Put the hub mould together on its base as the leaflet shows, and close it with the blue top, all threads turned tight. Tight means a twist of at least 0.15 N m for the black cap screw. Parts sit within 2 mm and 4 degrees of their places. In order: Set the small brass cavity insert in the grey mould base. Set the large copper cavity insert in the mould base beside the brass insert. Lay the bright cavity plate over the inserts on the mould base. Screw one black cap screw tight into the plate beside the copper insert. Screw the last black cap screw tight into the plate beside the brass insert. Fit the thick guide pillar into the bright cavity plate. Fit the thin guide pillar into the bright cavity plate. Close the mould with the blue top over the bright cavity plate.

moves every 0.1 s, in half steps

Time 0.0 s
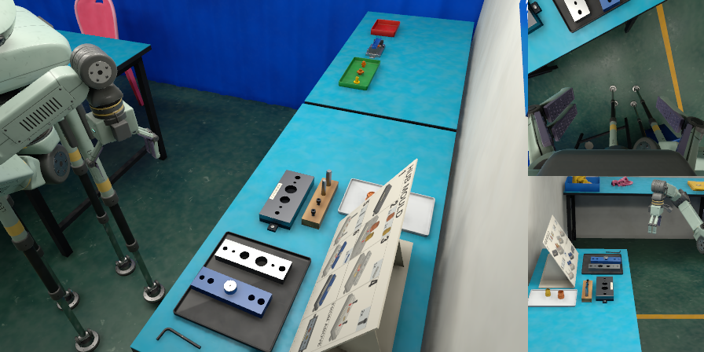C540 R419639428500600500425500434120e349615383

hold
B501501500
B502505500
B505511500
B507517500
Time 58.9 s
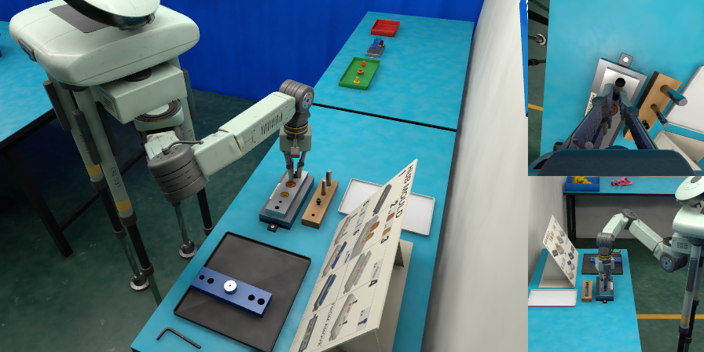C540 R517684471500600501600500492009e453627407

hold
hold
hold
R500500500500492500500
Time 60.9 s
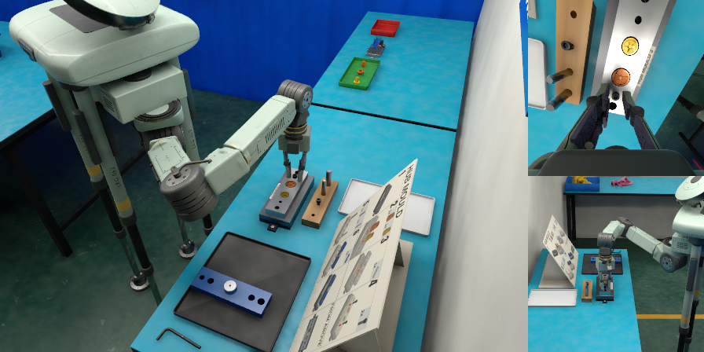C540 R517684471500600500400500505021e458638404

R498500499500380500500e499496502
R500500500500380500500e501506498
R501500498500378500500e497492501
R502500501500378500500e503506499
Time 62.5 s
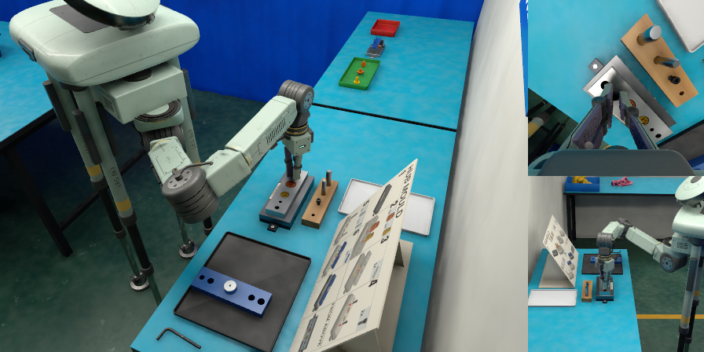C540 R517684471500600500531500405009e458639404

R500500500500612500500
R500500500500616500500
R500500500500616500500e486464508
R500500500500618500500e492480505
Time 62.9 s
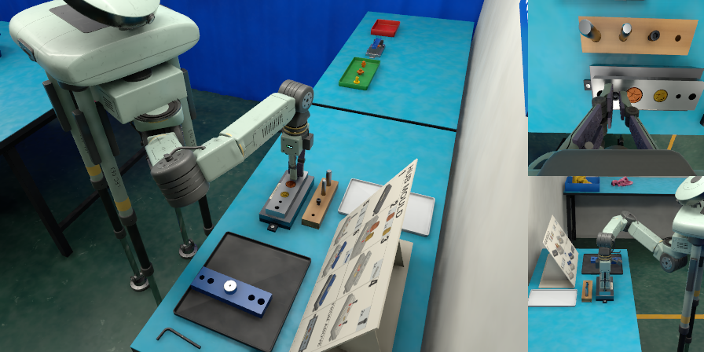C540 R516684471500600500452500412009e454630406

R500500500500616500500e500500500
R500500500500616500500e499496502
R500500500500618500500e500500500
R502500501500618500500e499494502
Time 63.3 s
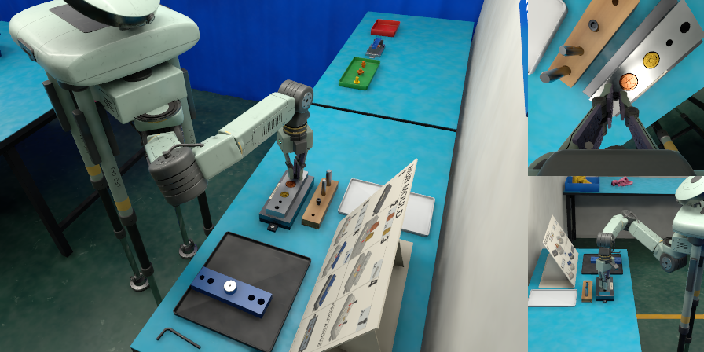C540 R516684471500600500402500479009e454629406

R502500501500616500500e504504500
R502500501498616499500e503500502
R502500501498618499500e503504499
R502500501500618500500e499496502
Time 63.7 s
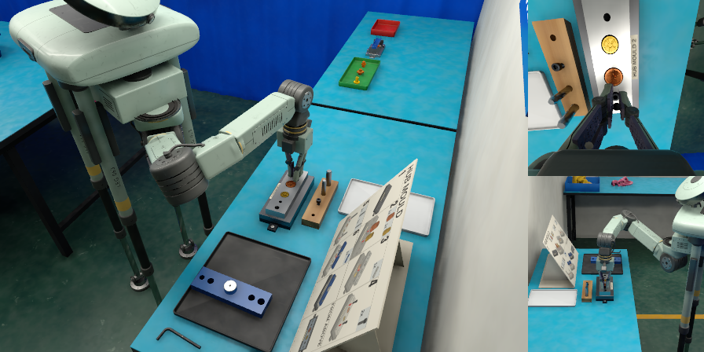C540 R516684472500600500419500558009e454629406

R502502501500616500500e500498500
R502502501500618500500e501504498
R502502501500616500500e500500500
R502502501500618500500e502508497
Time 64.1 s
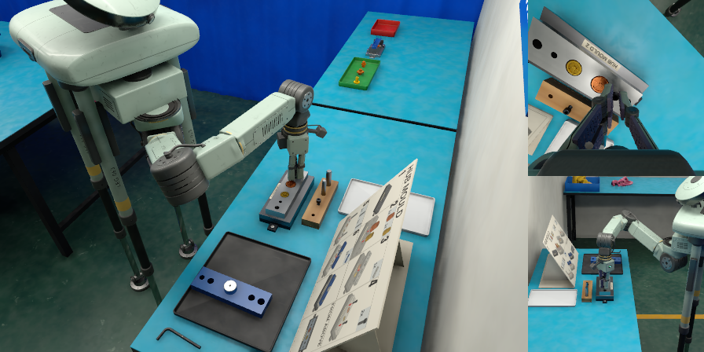C540 R517684472500600500480500598009e454629406

R503502499500616500500e499496502
R503502499500618500500e500500500
R501502498500618500500e497496501
R501502498500616500500e501506498
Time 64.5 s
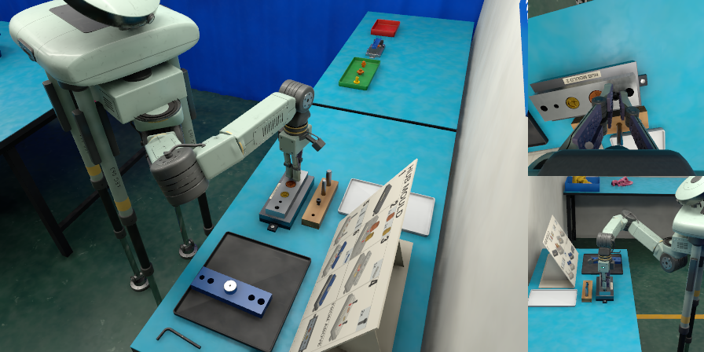C540 R517684472500600500567500574010e454629406

R500502500500618500500e501506498
R500502500500612500500e503506499
R499502502500572500500
R502502501500528500500
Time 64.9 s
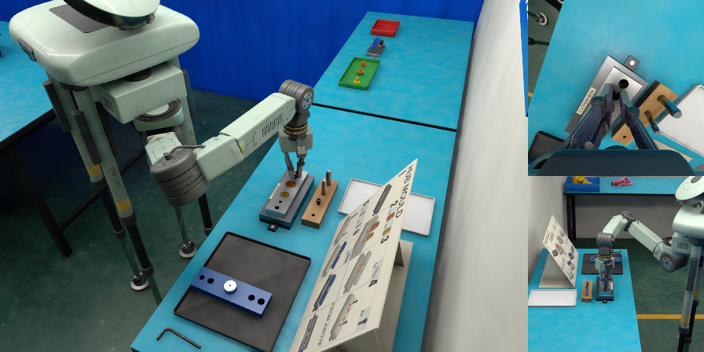C540 R517684471500600500599500512011e454629406

hold
hold
R501502498498548499500e494482506
R501502498498588499500
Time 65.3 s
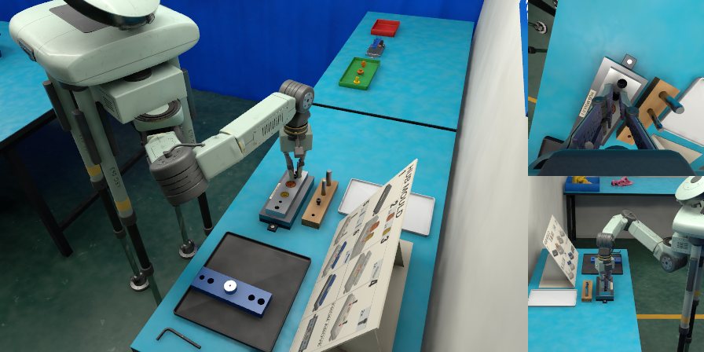C540 R517684471500600500600500497009e454628407

R500502500500570500500
hold
R502502501500506500500
hold
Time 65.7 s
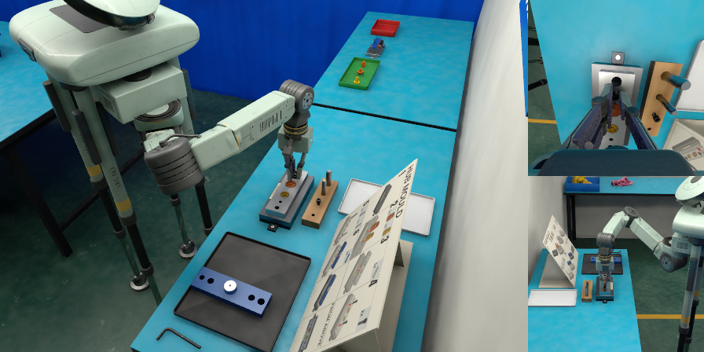C540 R517684471500600500594500467010e452623408

R502502501500500500516
hold
hold
hold
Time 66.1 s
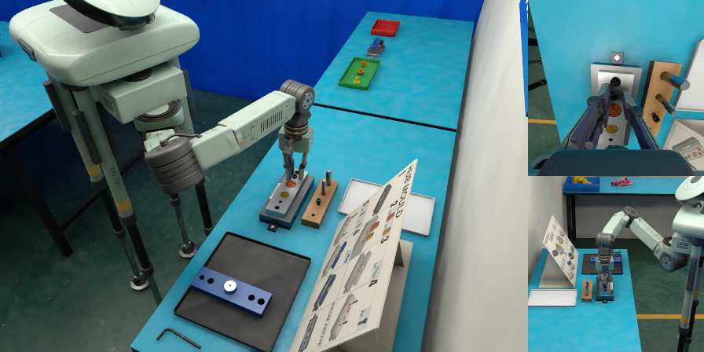C540 R517684471500600500594500466024e453623408

hold
hold
hold
hold
R501482498500500500504
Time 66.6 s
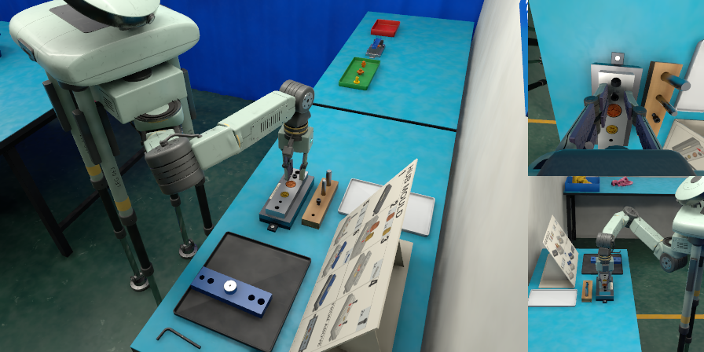C540 R517684471500600500594500467026e452623408

R503464495500496500500
R508462486500470500500
R515470479500442500500e508526491
R516482477500424500500e514540488
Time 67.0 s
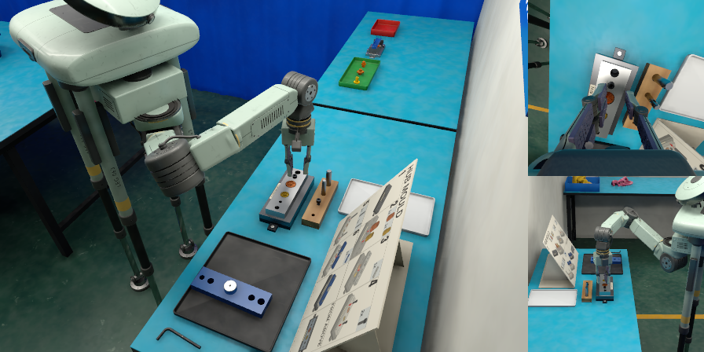C540 R519677468500600500600500493030e452624408

R515488479500416500500e517544487
R514492480500410500500
R514494480500410500500
R514496480500412500500e509522496
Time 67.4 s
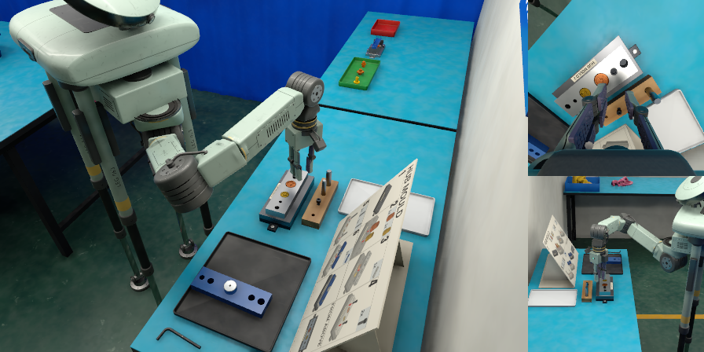C540 R522675464500600501584500554030e456633405

R514496480500412500500e501504498
R514496480498412499500e503504499
R514498480498412499500e497494501
R514500480500410500500e500502500
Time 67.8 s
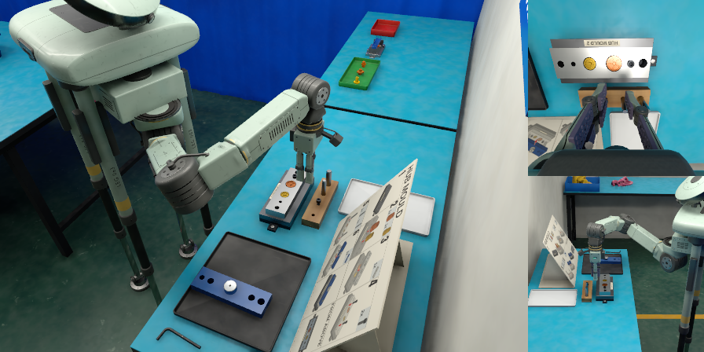C540 R525674460500600500542500591030e456634405

R514498480500412500500e497496501
R515500479500412500500e497496501
R515500479500412500500e500500500
R516502477500412500500e498500499
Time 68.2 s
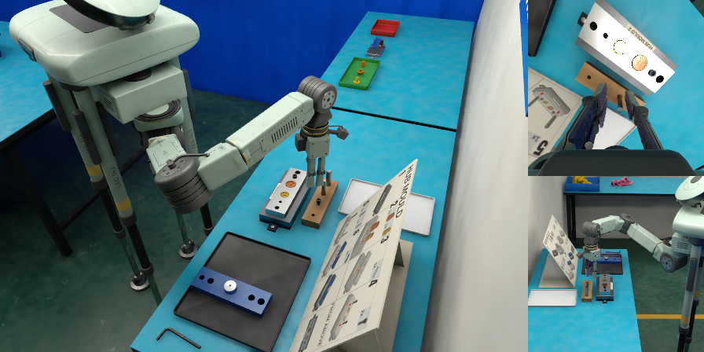C540 R528674455500600500472500596030e456634405

R517504475500418500500e501506498
R518508474501446498500e502512497
R517514475500474500500
R512512484
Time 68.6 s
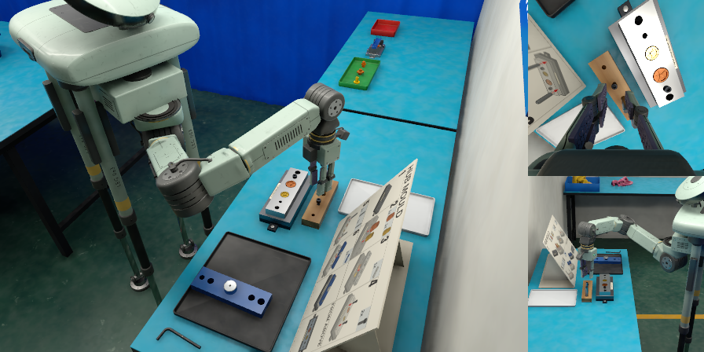C540 R532676450499600500442499581030e456636404

R503506495498498499500
hold
hold
R502516501500500500496
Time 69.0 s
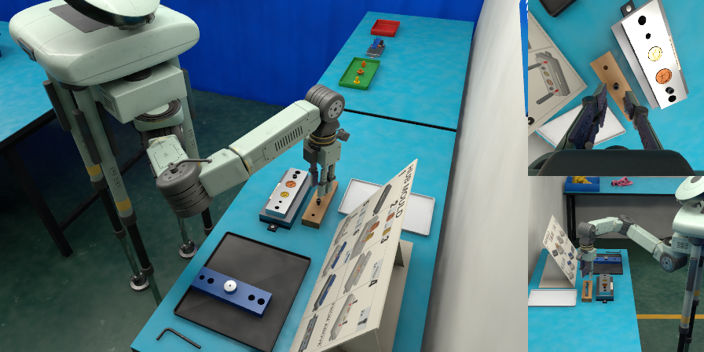C540 R532677450500600500442500581030e456636404

R501534503
R499546502
R498544499
R500534500
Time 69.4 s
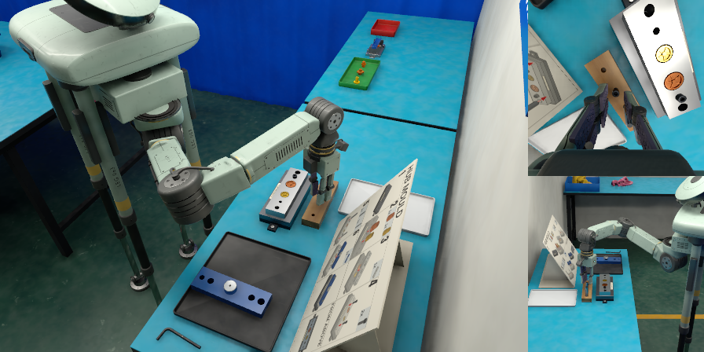C540 R532686450500600500441500581026e456640403

R499524502
R500512500
hold
hold
R500498500500500500474
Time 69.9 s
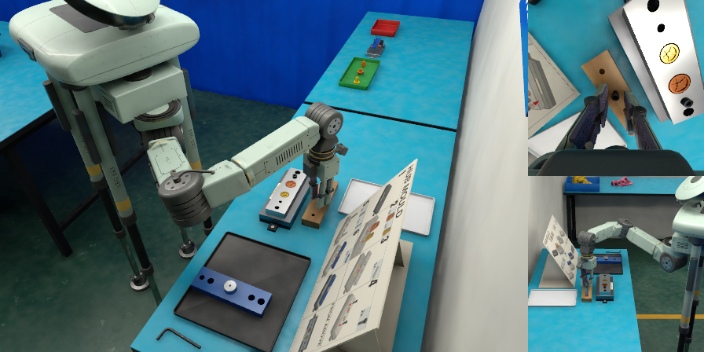C540 R532688450500600500442500581026e456641403

hold
R500500500
hold
hold
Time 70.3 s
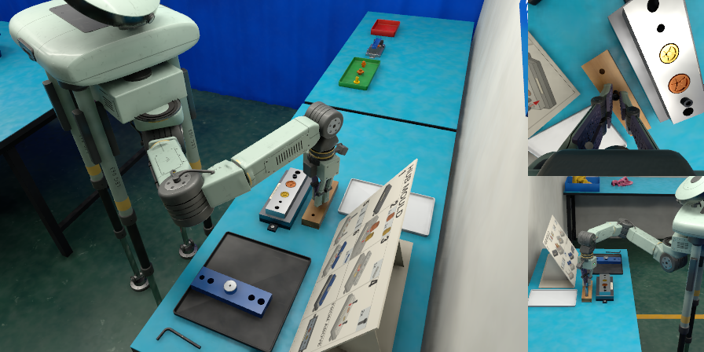C540 R532688450500600500442500581011e456641403

hold
hold
hold
R500484500
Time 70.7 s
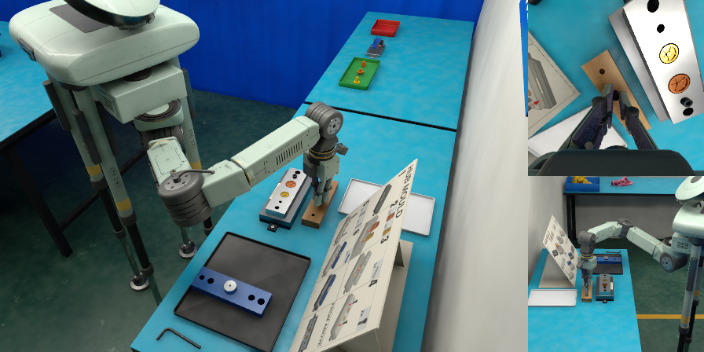C540 R532688450500600500442500581009e456641403

R500464500500498500500
R496450500500490500500
R489446498502480501500e489462507
R485456498500454500500e484466504
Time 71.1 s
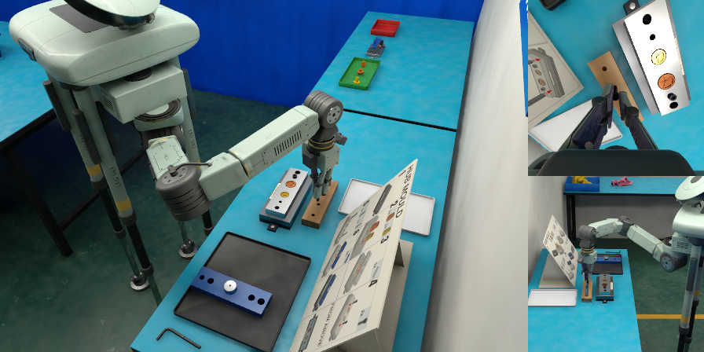C540 R531679450500600500436500577009e455636404

R482468499500428500500e487488499
R480478498500414500500e482486499
R479484497502412501500e480488498
R476484497500412500500e482500494
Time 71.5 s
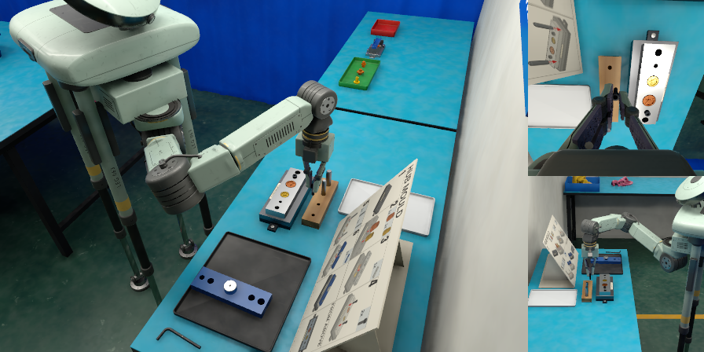C540 R527673449500600500405500531009e451633404

R474488496500412500500e480496495
R474490496500412500500e480498495
R474492496499412502500e477494496
R474494496499412502500e477494496
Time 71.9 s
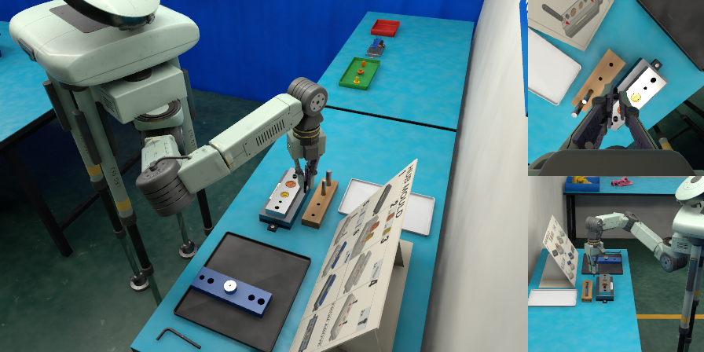C540 R521671449500600500405500468009e447633402

R473494495500414500500e476502493
R472496497502414501500e474500494
R471500494500412500500e474502494
R472500497499412502500e474494496
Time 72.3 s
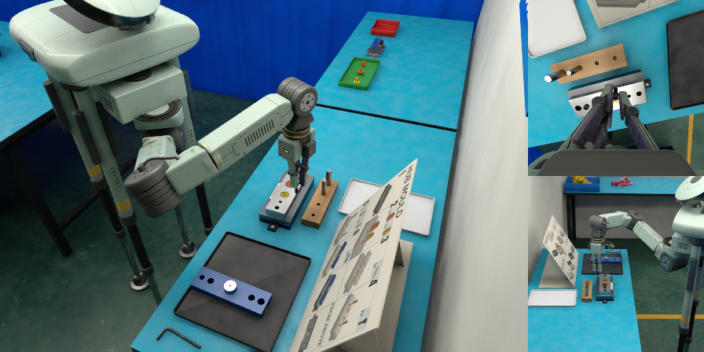C540 R516670448500600500436500423009e441632401

R472502497499412502500e475500495
R470506496500412500500e468500495
R468510495502420501500e470512492
R470518496502448501500
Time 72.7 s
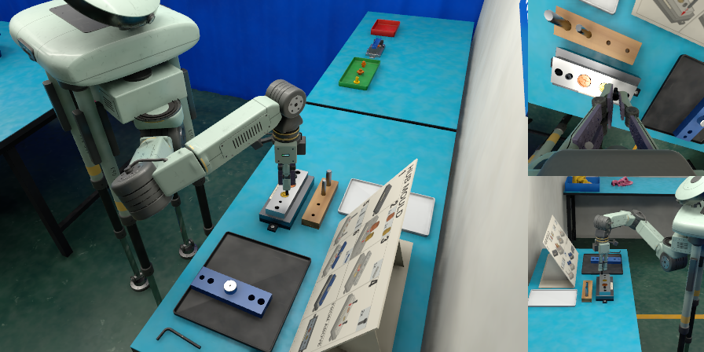C540 R509671447500600500500500400009e435633400

R476524497500476500500
R486518496
hold
hold
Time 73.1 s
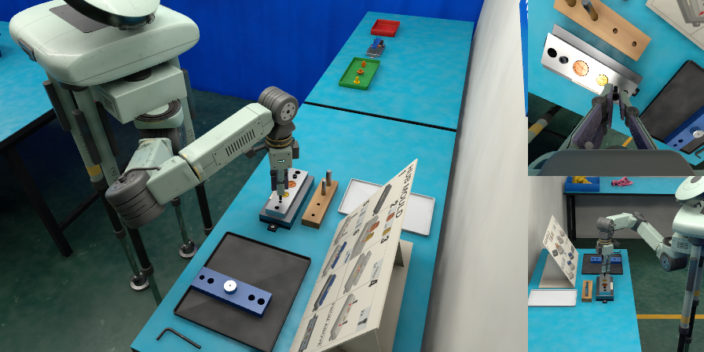C540 R506675446500600500511500401009e432636399

hold
R499504502
R499508502
R500510500
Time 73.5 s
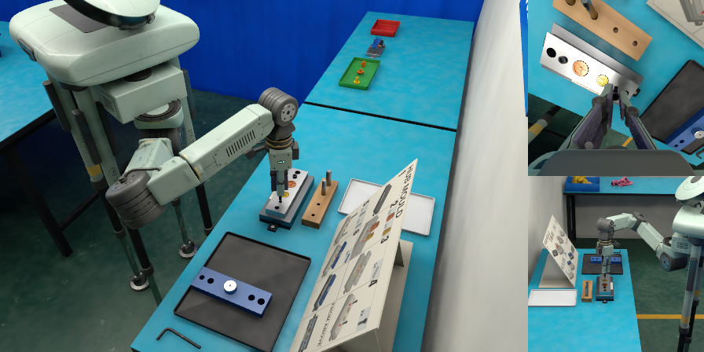C540 R506676447500600500511500401009e432637398

R501510498
R500510500500498500500
R500510500
R500506500500500500500
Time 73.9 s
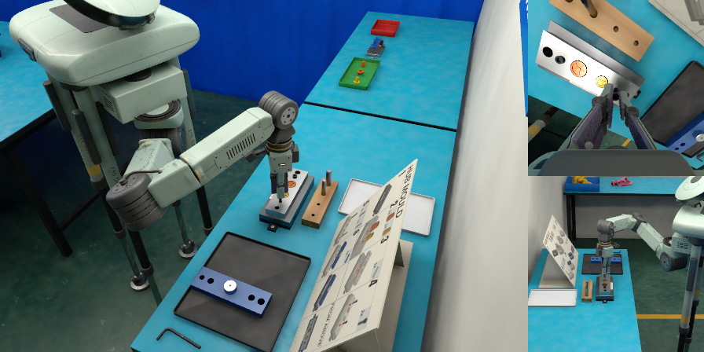C540 R506678447500600500512500401009e432638398

hold
hold
R502512501
R502524501
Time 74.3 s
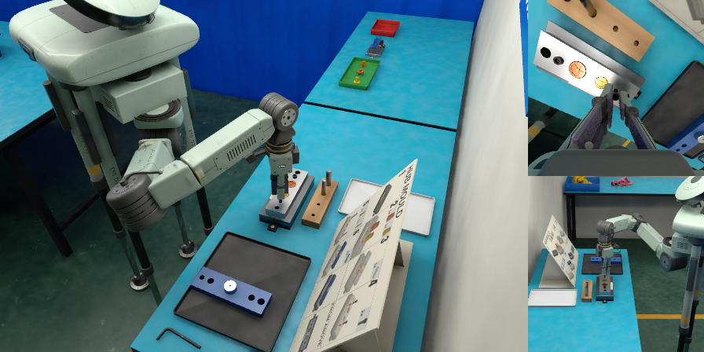C540 R506680447500600500511500401009e432638398

R500526500
R500518500
R500510500
hold
hold
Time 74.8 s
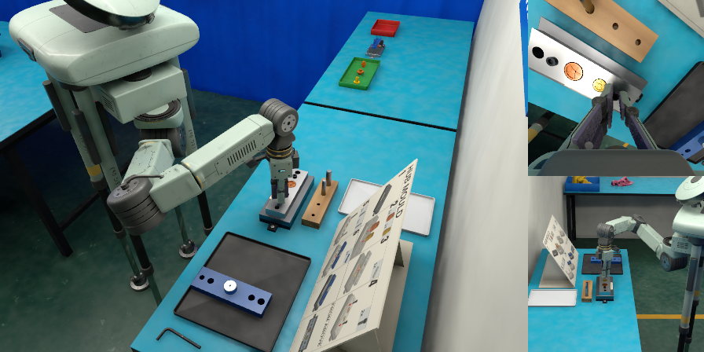C540 R506683446500600500511500401009e432640397

R500504500500548500500
R500504500500596500500
R499504502500620500500e479444516
R499504502500622500500
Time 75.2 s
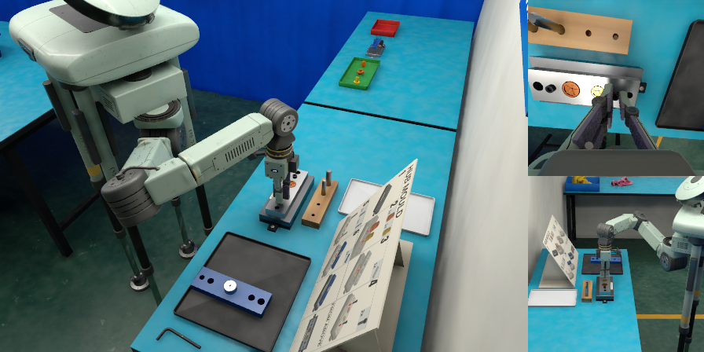C540 R506683446500600500459500409009e429634399

R499504502500624500500e488466512
R499504502500622500500e494482506
R499504502500622500500e500498500
R501504503500620500500e500498500
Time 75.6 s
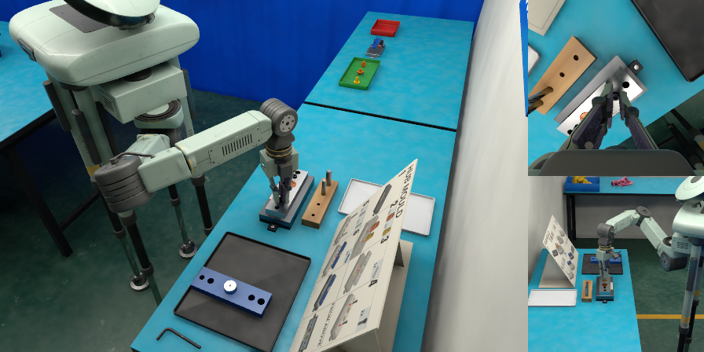C540 R505683447500600500404500473009e428628401

R501504503500624500500e502500501
R501504503500624500500e500500500
R502504501500622500500e502498501
R502504501500624500500e501502498
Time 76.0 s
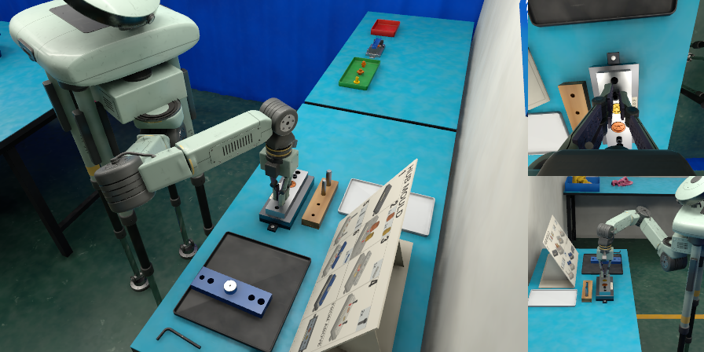C540 R505683447500600500412500548009e428628401

R502504501500622500500e502508497
R502504501500622500500e504506498
R502504501500624500500e502506497
R502504501501622498500e497498501
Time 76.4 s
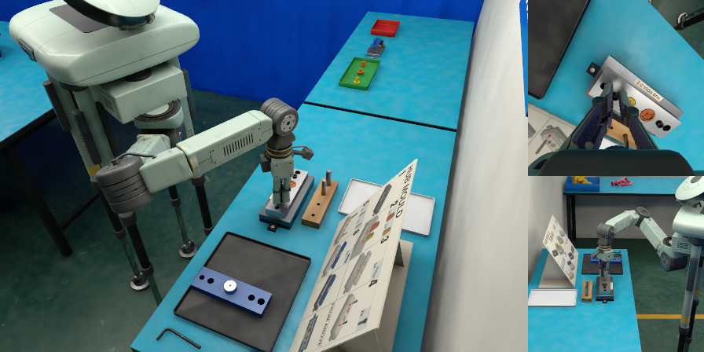C540 R506683447500600500479500598009e428629401

R502504501500624500500e498500499
R502504501500624500500e500498500
R500504500500624500500e500502500
R500504500500622500500e501504498
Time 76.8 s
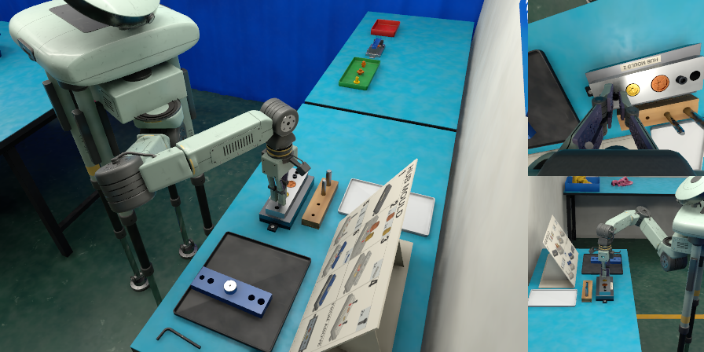C540 R506683447500600500571500571009e428628401

R500504500500622500500e499498502
R500504500500622500500e501504498
R500504500500622500500e496492502
R500504500500614500500e500500500
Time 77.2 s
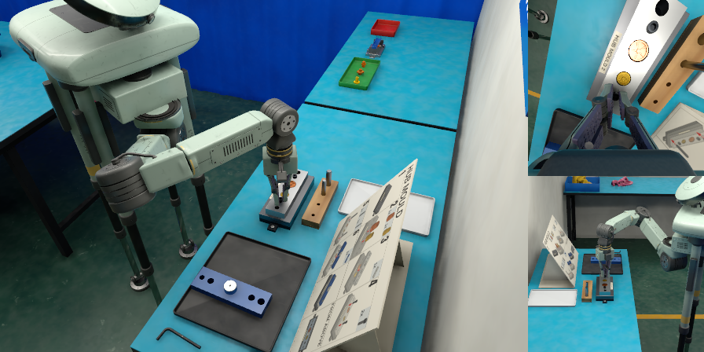C540 R506683447500600500600500492009e428628401

R500504500500576500500e502510497
hold
hold
hold
